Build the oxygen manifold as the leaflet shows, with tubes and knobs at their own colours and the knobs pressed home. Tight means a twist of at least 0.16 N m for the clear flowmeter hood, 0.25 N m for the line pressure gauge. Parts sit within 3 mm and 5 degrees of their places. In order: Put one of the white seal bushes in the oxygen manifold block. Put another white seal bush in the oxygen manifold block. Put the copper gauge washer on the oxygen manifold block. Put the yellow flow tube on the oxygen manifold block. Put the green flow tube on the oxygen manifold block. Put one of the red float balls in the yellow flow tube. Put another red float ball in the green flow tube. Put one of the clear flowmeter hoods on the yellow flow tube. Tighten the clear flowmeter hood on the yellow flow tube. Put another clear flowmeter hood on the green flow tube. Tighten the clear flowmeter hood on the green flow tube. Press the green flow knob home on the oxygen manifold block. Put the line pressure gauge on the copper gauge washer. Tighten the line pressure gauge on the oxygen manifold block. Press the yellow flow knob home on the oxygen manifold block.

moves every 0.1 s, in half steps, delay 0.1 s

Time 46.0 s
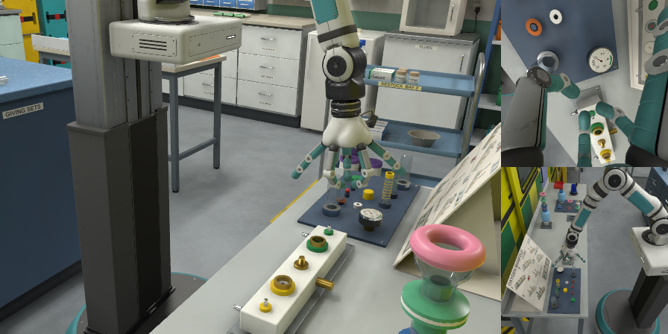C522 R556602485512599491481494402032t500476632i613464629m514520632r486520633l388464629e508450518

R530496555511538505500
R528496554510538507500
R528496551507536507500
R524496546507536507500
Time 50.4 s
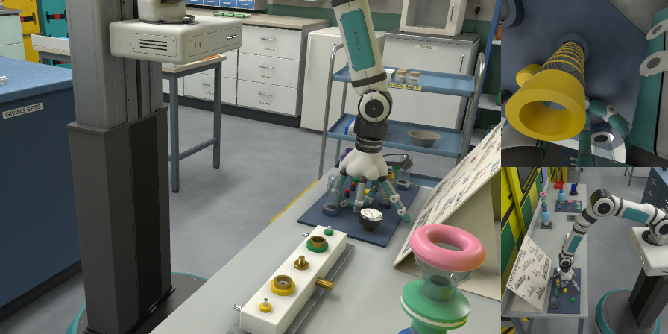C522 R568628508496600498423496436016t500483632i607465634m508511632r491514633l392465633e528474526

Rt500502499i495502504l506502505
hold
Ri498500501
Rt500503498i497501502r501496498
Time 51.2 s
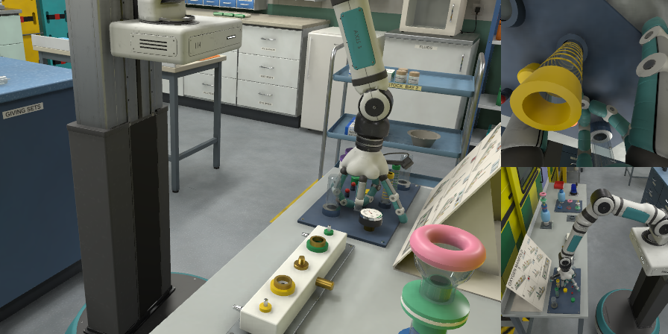C522 R568627508496600498423496436016t500483632i602467638m508511632r490513633l397467637e527474526

R497468500i496501503l506502504
R497448500i496501502
R498424499
R495410494
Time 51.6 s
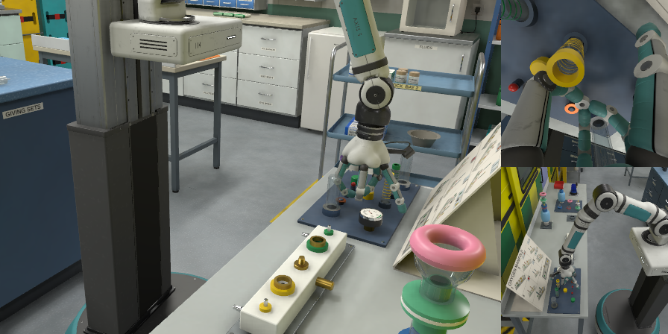C522 R568619508496600498423496436016t500483632i597469641m508511632r490513633l403469641e525468527

R482412470500500497500
R469428444502500494500
R457450421505500496500
R451472409504500498500
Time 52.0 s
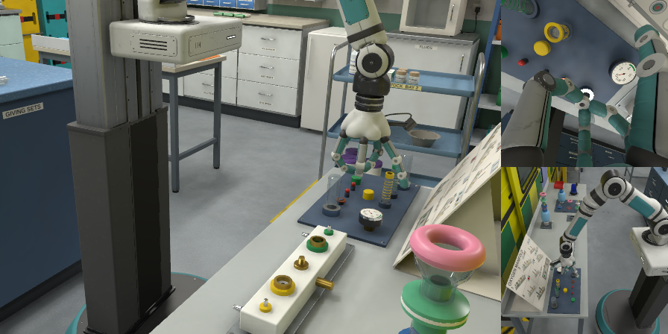C522 R564602500500600498423499436016t500483632i596469641m508511632r490513633l404469641e516454526

R449488406503500500500
R448494407
R448500407
R448506407
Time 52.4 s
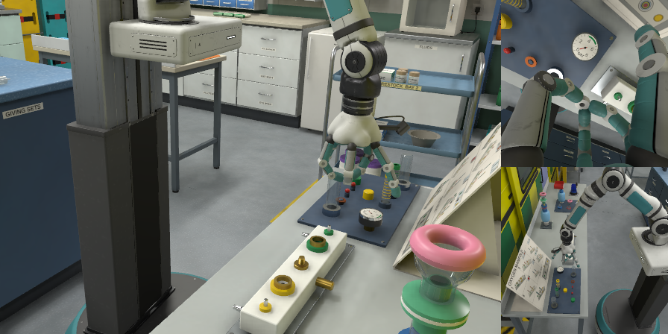C522 R553599480500600501423500436016t500483632i596469641m508511632r490513633l404469641e508452515

R449510406
R449514406
R450518414497500500500
R456522423495500504500
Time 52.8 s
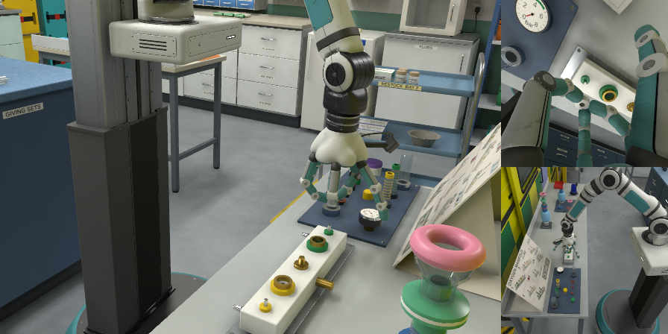C522 R543602459500600501423500436016t500483632i596469641m508511632r490513633l404469641e502456504

R468524441495500507500
R479522461497500505500
R488512482496500502500
hold
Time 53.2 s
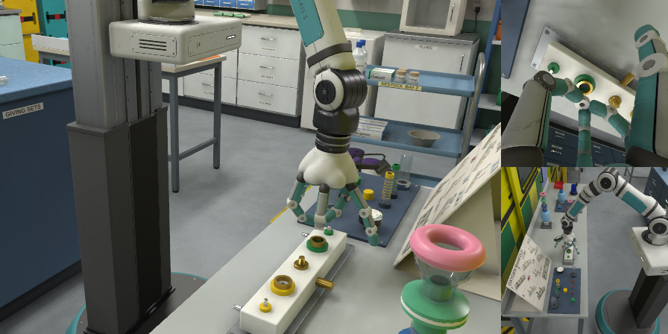C522 R537607447497600498423496436016t500483632i596469641m508511632r490513633l404469641e500463497

R499498502
hold
Ri499500501m500499499r501496497l501500500
R499498502
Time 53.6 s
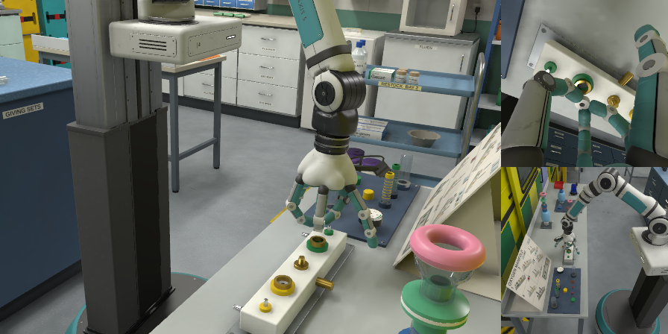C522 R536607447496600497423496436016t500483632i596469641m508511632r490513633l404469642e500463496

hold
R499498504
hold
hold
